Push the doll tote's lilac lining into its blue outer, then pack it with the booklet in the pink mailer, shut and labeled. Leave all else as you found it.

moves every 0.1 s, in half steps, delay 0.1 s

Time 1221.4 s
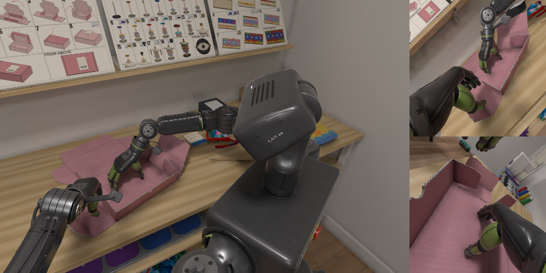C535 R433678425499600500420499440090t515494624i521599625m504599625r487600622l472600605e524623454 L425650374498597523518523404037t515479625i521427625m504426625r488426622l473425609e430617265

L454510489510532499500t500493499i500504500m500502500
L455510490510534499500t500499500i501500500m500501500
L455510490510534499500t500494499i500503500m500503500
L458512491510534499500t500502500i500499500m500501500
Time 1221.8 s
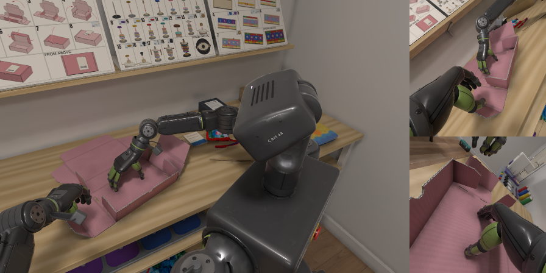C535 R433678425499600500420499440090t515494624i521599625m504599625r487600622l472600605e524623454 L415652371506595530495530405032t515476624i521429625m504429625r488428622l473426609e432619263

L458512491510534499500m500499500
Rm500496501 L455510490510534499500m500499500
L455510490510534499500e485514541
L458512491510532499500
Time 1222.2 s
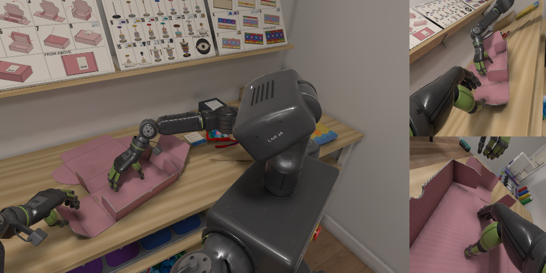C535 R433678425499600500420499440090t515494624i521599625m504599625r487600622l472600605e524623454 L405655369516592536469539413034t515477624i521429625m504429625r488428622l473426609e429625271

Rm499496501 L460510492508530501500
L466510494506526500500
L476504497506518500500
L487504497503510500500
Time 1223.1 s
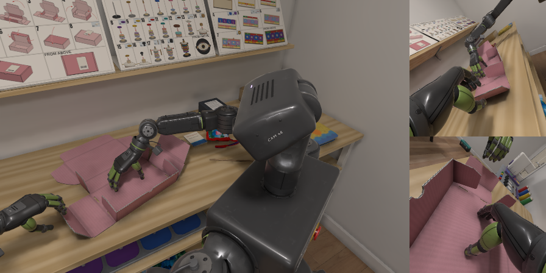C535 R433678425499600500420499440090t515494624i521599625m504599625r487600622l472600605e524623454 L397657367524590537452544424034t515478624i521429625m504429625r488428622l473426609e425628283

Lt500496500i500504500m500505500r500505500l500504500
L503504503500502500500t501489498i500505499m500503499l500505500
L505512506t500496500i500503500m500503500
L509522511500502500500t500489497i500506499m500503499
L513528515500504500500t499503501i500499501m500499501
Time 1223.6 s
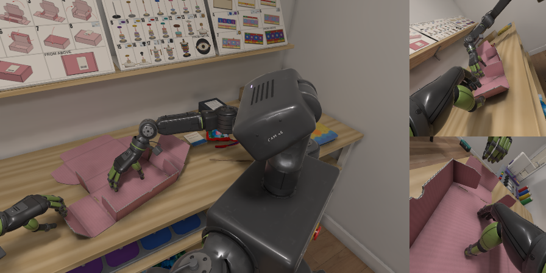C535 R433678425499600500420499440090t515494624i521599625m504599625r487600622l472600605e524623454 L398660368524590537451544425021t516470623i521434625m504433625r488433622l473430609e426629284

L514532517500506500500t500492498i500504499m500502499
L514534517t500506502i500498501m500500501
Rm500498502 L514534517500504500500t500505501
L513530515500504500500
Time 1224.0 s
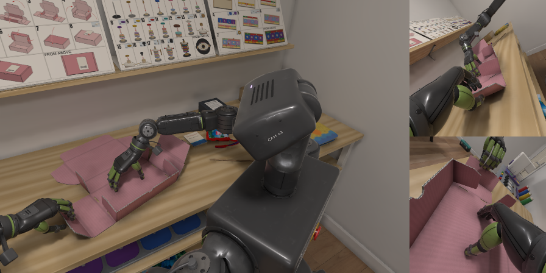C535 R433678425499600500420499440090t515494624i521599625m504599625r487600622l472600605e524623454 L401666370525590537449545427020t515469624i521435625m504434625r488433622l473431609e426632286

L510522512i500499500
L506514508498502501500
L504508505
hold
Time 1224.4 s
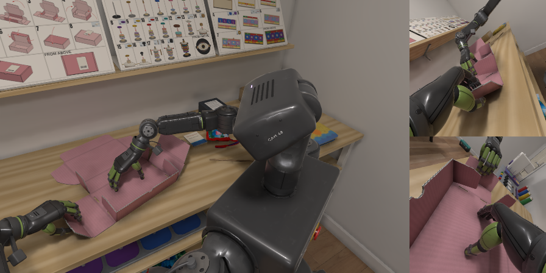C535 R433677425499600500420499440090t515494625i521599625m504599626r487600622l472600605e524623454 L403671372526590536447544428025t515473624i521433626m504433626r488433622l473431609e426634287

Rt499512502
Rm499498501
Lt500495500i500506499m500506499r500506500l500505500
Li500506499
Li500505500m500506500r500506500l500505500
Lt500496500i500503500m500505500r500506500l500506500
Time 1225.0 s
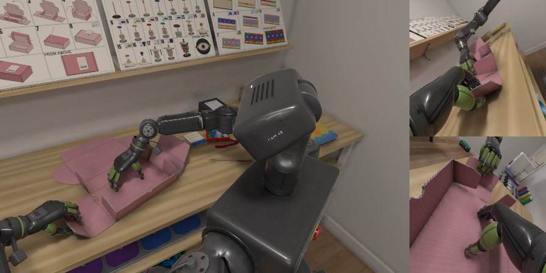C535 R433677425499600500420499440090t515494625i521599625m504599626r487600622l472600605e524623454 L403671373526590536447544428015t515469624i521438625m504439625r488438622l472435609e426634288

Rt499511501 Lt500496500i500504500m500505500r500506500l500506500
Lt500496500i500504500m500505500r500506500l500506500
Lt500496500i500504500m500505500r500506499l500506500
Rt499511502m499499500 Lt500496500i500504500m500505500r500505499l500506500
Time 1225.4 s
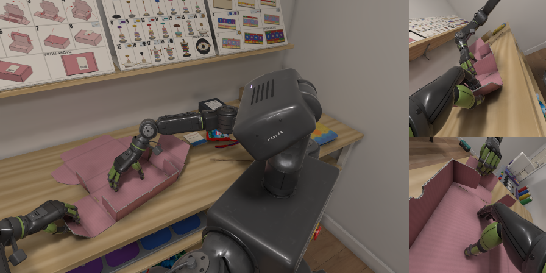C535 R433677425499600500420499440090t515494624i521599625m504599625r487600622l472600605e524623454 L403671373526590536447544428007t515465624i521442625m504444625r488444622l472441609e426634288

Lt500499500i500504500m500504500r500501499
Lt500501500i500504500m500501500
Lt500491498i500503499m500503499r500502499l500503500
Lt503474490i499510495m500507496
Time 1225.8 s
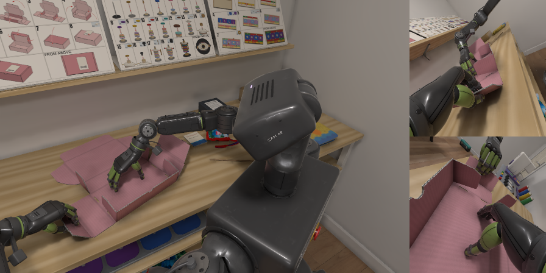C535 R433678424499600500420499440090t515494624i521599625m504599625r487600622l472600605e524623454 L403671372526590536447544428003t515465625i521447625m504447626r487446621l472447609e426634288

Rm500499502 Lt505461480i499517491m501511494r501504498
Lt506458475i499518490m501513493r501506497l502504499
Rt500511502 Lm501513493
Rm500500501
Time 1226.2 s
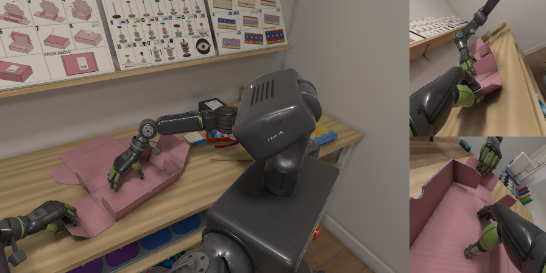C535 R433678425499600500420499440090t515494624i521599625m504599625r487600622l472600605e524623454 L403671372526590536446544428000t515462624i519450624m503448625r487447621l472448610e426634288

Lm504513492r501505498l502504498
hold
hold
hold
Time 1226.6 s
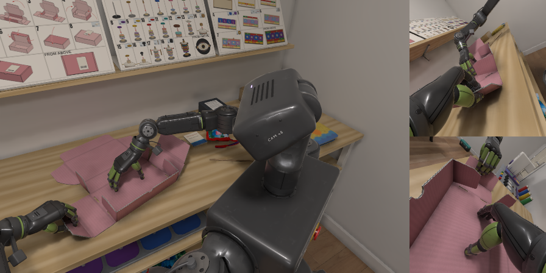C535 R433678425499600500420499440090t515494625i521599625m504599625r487600622l472600605e524623454 L403671372526590536446544428000t515462624i520450623m504448625r487447621l472449610e426634288

Rt499510501
Rm499500501
hold
hold
Rm499500502
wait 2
L500494503500498497500
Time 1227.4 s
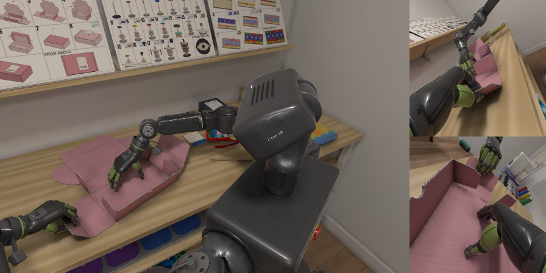C535 R433677425498600500420499440090t515494624i521599625m504599626r487600622l472600605e524623454 L403671373526590536446544428000t515462624i520450623m504448625r487447621l472449610e426634288

Rm499500501 L501486504
L505472509e496484495
L510462515497498500500e495474494
Rt500511502 L518456521494498502500i499516492m501512494e495476497
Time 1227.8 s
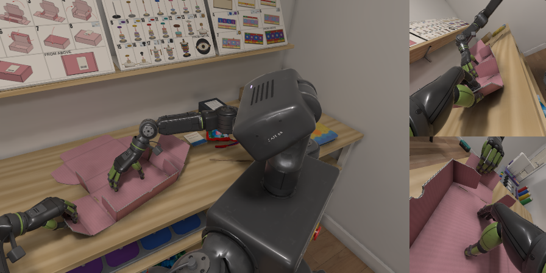C535 R433677425498600500420498440090t515494624i521599625m504599626r487600622l472600605e524623454 L404667373526590536446544428000t515462624i520451623m504449625r487447621l472448610e426633287

Rt500512502 L523450528491498505500
L528452534488498507500
L533458540484496509500i498514492l501506498
L537466544482496510500
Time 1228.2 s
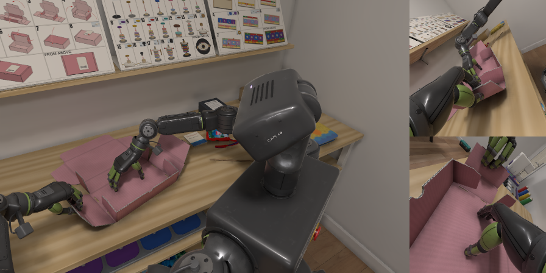C535 R433677425498600500420499440090t515494624i521599625m504599626r487600622l472600605e524623454 L409656379519594527443533425000t515463624i521451623m508450625r487447621l472446610e424625289

Rm499501500 L541472549482498513500
Rt500512502 L542480551481498511500
L544490552482496510500t507457475i500513493r501506498l502508497
L542500551484496509500e497474537
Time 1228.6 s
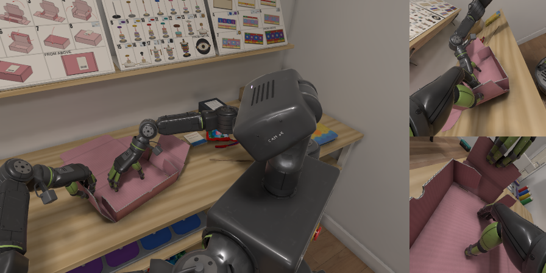C535 R433678425499600500420499440090t514494624i521599625m504599625r487600622l472600605e524623454 L416650387510598515440518422000t515463624i520452623m508450625r487447621l472446610e423620295

L540506547485496507500
L532512541487496506500
Rm500500501 L524514532490496503500
hold
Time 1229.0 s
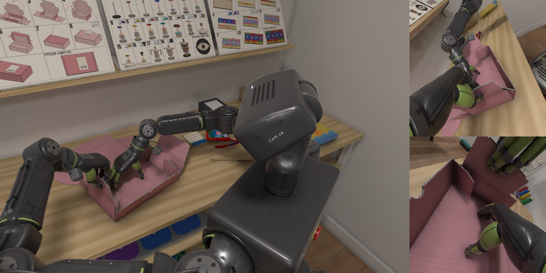C535 R433678425499600500420499440089t514495625i521599625m504600625r487600622l472600605e524623454 L424650395503600505439506421000t515463624i518452623m507451624r487448621l472447610e422615304

Rm500500502 L496508501500496497500
Rt501511502 L480508483505496493500
L469508469509496489500
L458510459512496487500t508457475i501514493m498511494r501506497
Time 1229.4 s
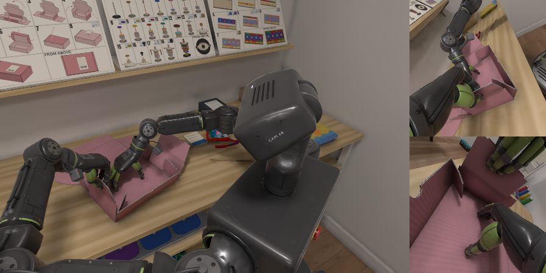C535 R433677425499600500420499440089t515495625i521599625m504600625r487600622l472600605e524623454 L423650394504600507439508421000t515463624i518452623m507451624r487449621l472449609e422615304

Rm499499501 L454514455512496487500
L455522456511496488500m499510495
Rt501510501 L461526463509496489500i499512494m503507497
L471524472508498491500e505514472
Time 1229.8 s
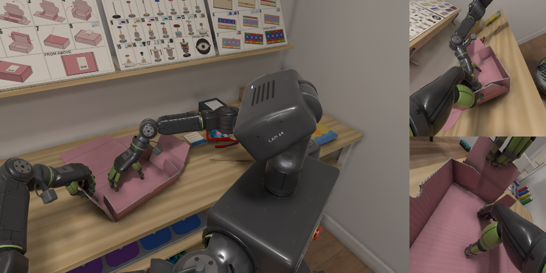C535 R433677425499600500420499440089t515495625i521599625m504600626r487600622l472600605e524623454 L414651385512598518441522422000t515463624i521452623m502449625r487449621l472450609e422620295

Rt501510501 L482520481505498493500i498511495m502508496l501504499
L491514492i497509495m501509495
hold
Li497511494
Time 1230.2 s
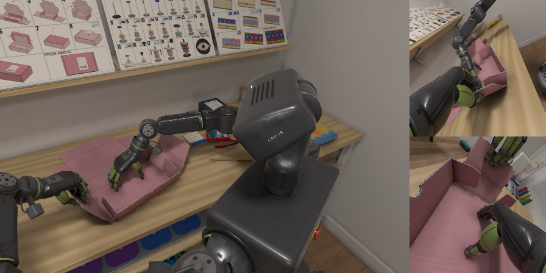C535 R433677425499600500420499440090t515494624i521599625m504599625r487600622l472600605e524623454 L411653381515596522442526423000t515463624i523451623m503449625r487449621l472450610e423622291

hold
Rt501512502 Lt506466484i498508497m501507497r501504498l501503499
Lt502488496i501503499m501502499r500502499l501501500
Lt500501500i502499500m500499500r500499500l500499500
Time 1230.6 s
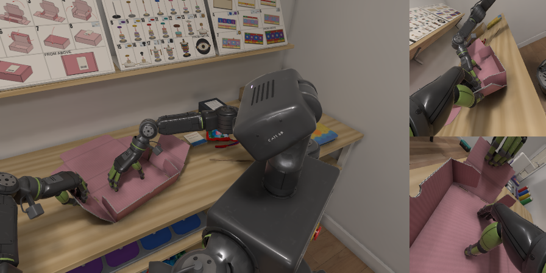C535 R433677425499600500420499440090t515494624i521599625m504599625r487600622l472600605e524623454 L411653381515596522442526423000t515463624i520451624m503449625r488448621l472449610e423622291

Rm500499500 Lt500503500i501497500m500497500r500497500l501499499
Lt500504500i502495500m499495500r500495500l500495500
Lt500513499i501482501m500486499r500487500l499478499
Li500484502m501486500r500489500l498480500
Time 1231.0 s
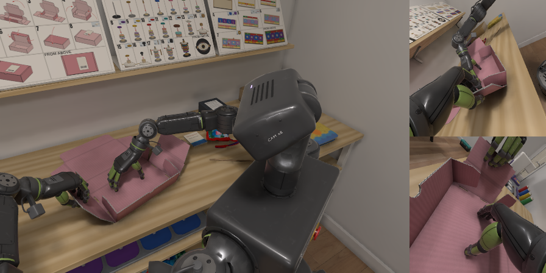C535 R433678425499600500420499440090t515494624i521599625m504599625r487600622l472600605e524623454 L411654381515597521442526423007t515468625i523447624m502445625r487444621l473445610e423622291

Rt500512502 Lt500507499m501488500r500489501l500488499
Lt500501500i498496500l501496500
Rm499499502 Lt500498500i499498500l501499500
Lm501500500
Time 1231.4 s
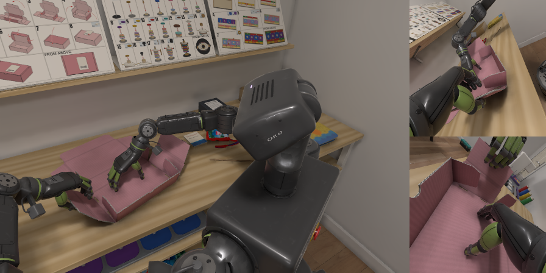C535 R433678425499600500420499440090t515494624i521599625m504600625r487600622l472600605e524623454 L411654381515597521443526422031t515477624i522432625m503431625r487431622l472428609e423622291

Lr500499500
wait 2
L500498500
L500494500
L496486498
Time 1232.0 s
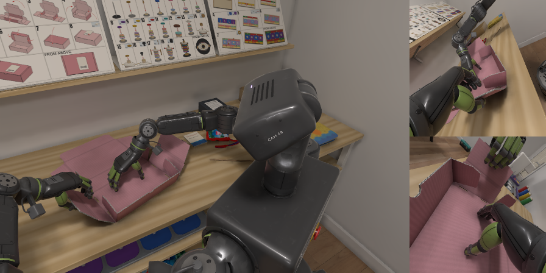C535 R433678425499600500420499440090t515495624i521599625m504599625r487600622l472600605e524623454 L411654381515597521443526422030t515476624i521431625m504431625r487430622l473428609e423622290

Rm499499501 L492472494498500501500
L489460491496500501500
L488454489494500502500
L488454489495500504500
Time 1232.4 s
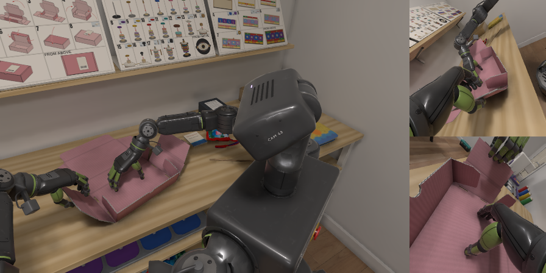C535 R433678425499600500420499440090t515494624i521599625m504599625r487600622l472600605e524623454 L409649379515597520443525422030t515476624i521431625m504431625r487430622l473428609e423620291

L491464489497500503500
L494476492497500503500
hold
hold
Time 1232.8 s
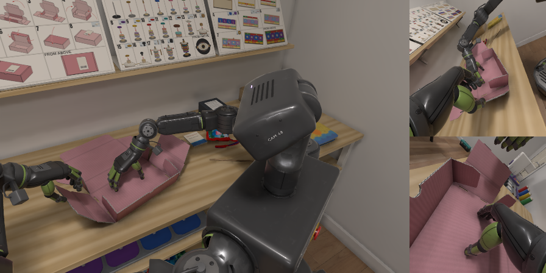C535 R433678425499600500420499440090t515494624i521599625m504599625r487600622l472600605e524623454 L407641377512598517442521421030t515476624i521431625m504431625r487430622l473428609e423616291

L500500503
hold
hold
hold
R507520502 L501500517500498503500t500498500i500501500r500503500l500503500
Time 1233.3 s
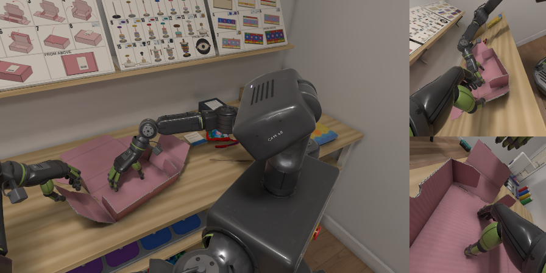C535 R433678425499600500420499440090t515494624i521599625m504599625r487600622l472600605e524623454 L407640377512598517442521421029t515476624i521431625m504431625r487430622l473428609e423616291

R507512502 L502500537501496504500t501486497i499507498m500503499
R510500499m499499501 L504500564502496512500t501496500i499502500m500501500e497488537
R516488497t500510501 L504500586503494516500t501485496i499508498m500505499l500501500
R528482490500498500500m500497501 L499504595504492517500t500501501i500500501m500500501
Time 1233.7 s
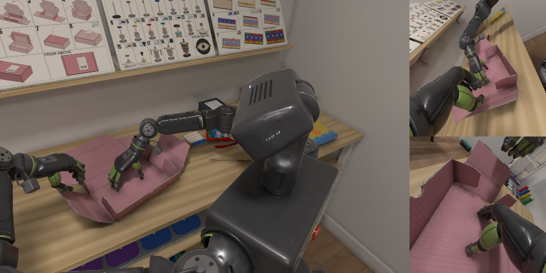C535 R434677425500600500420500440083t515501626i521599625m503600626r487600622l472600605e525623454 L407641387506598518443518420019t516468623i521435625m504433625r487433622l473431609e422615296

R536482483t500497500m501500500 L491510591504492517500t501490498i500505499m500503500
R539492481t500490499m501500499 L473520583504494515500t499510503i501496502m500499501
R534504482t500490499m501501499 L457532573505498512500i501496501
R524514488e514502507 L454540557505500509500t499510502
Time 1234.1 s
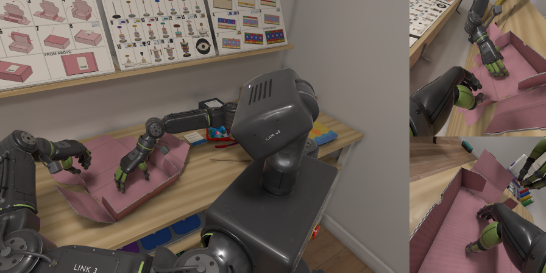C535 R442675421499600500421500439087t515497625i521599625m504599626r487600622l472600605e531621458 L400646409494598521445514418019t515469624i521435625m504434625r487433622l473431609e424614317

R512518495t500497499e504502502 L464540541
R505518496 L478538524
R503520497 L492536509
R504522499 L498536501
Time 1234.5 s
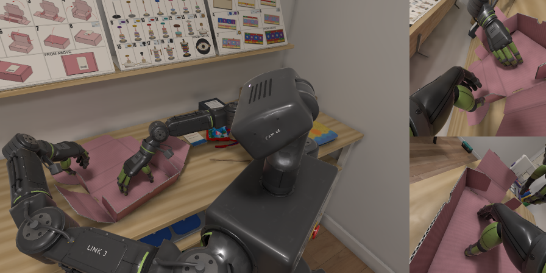C535 R442678420499600500421499439090t514493624i521599625m504598625r487600622l472600605e532621459 L395654415492597522445514418024t515473624i521434625m504434625r487433622l473431609e426617327

R506524500 L501536502500500500500
R506524500t501502500 L501534502499500498500
Rt501503501m500502501 L500530503
Rm500503501 L501522502499498498500
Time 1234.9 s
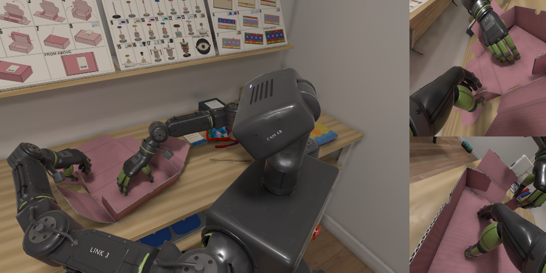C535 R442678420498600500421499439091t514492624i521599625m504598625r487600622l472600605e532622459 L395661415493597522445514418024t515473624i521434625m504434625r487433622l473431609e427620328

Rt502504501 L500512500
Rm500504501 L500506500
Rt502504501
R506524500
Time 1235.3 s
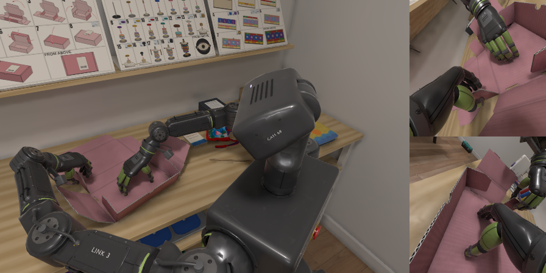C535 R442678420498600500421499439091t515493624i521599625m504598625r487600622l472600605e532622459 L395664415493597521445514417024t515473624i521434625m504434625r487433622l473431609e427622328

Rt502505501m500504501
hold
Rm499505501
Rt502505501 L502496499
hold
Rt502506501
Rm499505501
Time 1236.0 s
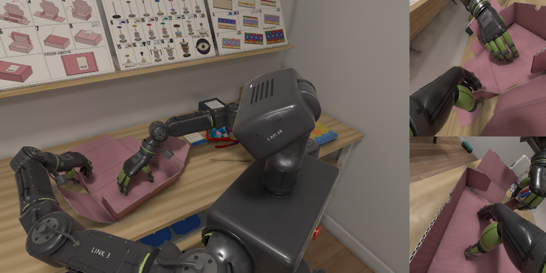C535 R442678420498600500421499439090t515493624i521599625m504599625r487600622l472600605e532622459 L395664415493597521445514417024t515473624i521434625m504434625r487433622l473431609e427622328

Rt502506502
hold
Rm499506501 Lt500494500i500505500m500505500r500506500l500505500
Rt502506501
Lt500494500i500506500m500505500r500506500l500505500
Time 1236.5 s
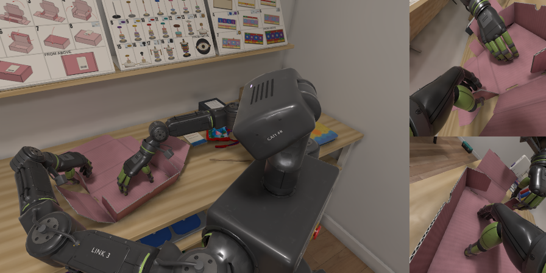C535 R442677420498600500421499439090t515494625i521599625m504599625r487600622l472600605e532622459 L395664415493597521445514417018t515470624i521436626m504436626r487436622l473433609e427622328

Rt502506501 Lt500495500i500506500m500505500r500506500l500505500
Lt500496500i500506500m500505500r500506500l500505500
Rt502507502 Lt500495500i500506500m500505500r500506500l500506500
Lt500499500i500506500m500505500l500506500
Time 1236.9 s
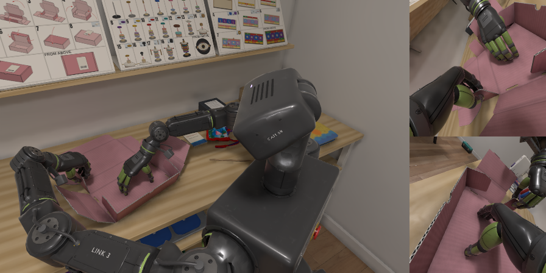C535 R442677420498600500421499439090t515494624i521599625m504599625r487600622l472600605e532622459 L395664415493597521445514418006t515464625i521443626m504443626r487443622l473440609e427622328

Li500505500m500505500r500501499l500506500
Rm499507500 Lt501493498i499504499m500501499r501503499l500507500
Rt502507501 Lt502481494i499508496m500503498r501504498
Lt503471487i499512493m500506496r501505498
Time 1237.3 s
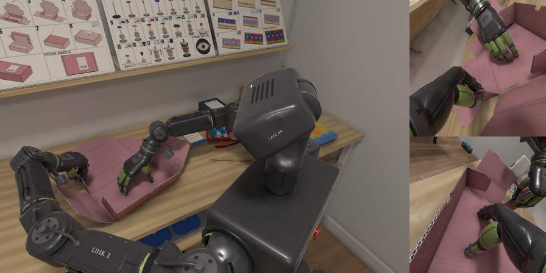C535 R442677420498600500421499439090t515494625i521599625m504599625r487600622l472600605e532622459 L395664415493597521445514418001t515464625i521449626m504447626r487444622l472447610e427622328

Lt504469485i499514493m500508496r501506497
hold
L502498499m501508496
Rm498507500 Lt504470486
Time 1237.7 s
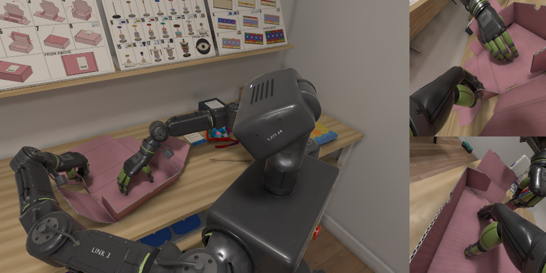C535 R443677420499600500421499439090t515494624i521599625m504599625r487600622l472600605e532622459 L395664415493597521445514418000t515461624i527451624m504447625r488444622l473450609e427622328

hold
hold
Rt501507501 Lt505470486i493513493
Rm499505501
hold
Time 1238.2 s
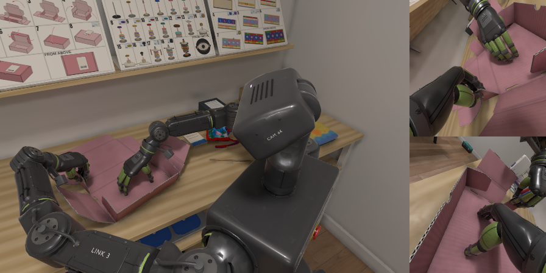C535 R442678420499600500421499439091t515494624i521599625m504601625r487600622l472600605e532622459 L395664415493597521445514418000t515461624i525451624m505447625r488444622l473450609e427622328

Rm499504501 L500498500500500500500
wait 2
Rm500503500
hold
Rt502508501
hold
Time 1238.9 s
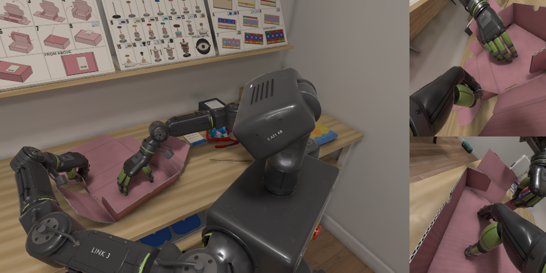C535 R442678420499600500421499439091t515494624i521599625m504601625r487600622l472600605e532622459 L395664415493597521445514418000t513461624i519450624m505447625r488444622l473450609e427622328

hold
Rm500502501 L500496497
Rt501509502 L505494493501502502500e494496484
L509492489503504503500e491496474
Rm499501501 L511492485504504505500t508470486i501514494
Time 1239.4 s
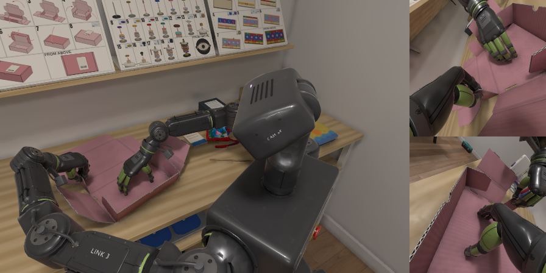C535 R442678420499600500421499439091t515493624i521599625m504601625r487600622l472600605e532622459 L396664415493597522444514418000t513461624i519450624m505447625r488444622l473450609e427622327

L516492484504502505500
L519492482504500505500
L522494479504500505500
Rt501510502m498500501 L524496479504500505500
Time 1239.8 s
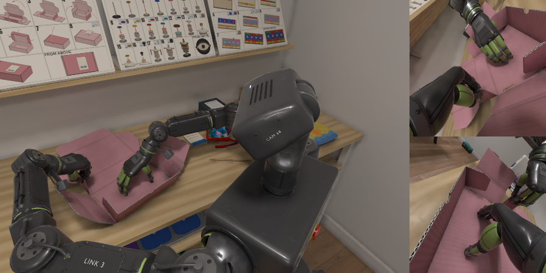C535 R442678420499600500421499439091t515494624i521599625m505601625r487600622l472600605e532622459 L398663412489596524442514420000t513461624i519449625m505447625r488445621l473450609e424623319

Rm497499501 L526498481504500505500
Rm497498501 L524500482504500505500
Rt499510502m497497501 L520502486503500503500
Rm497496501 L515502493t509471486i501516492
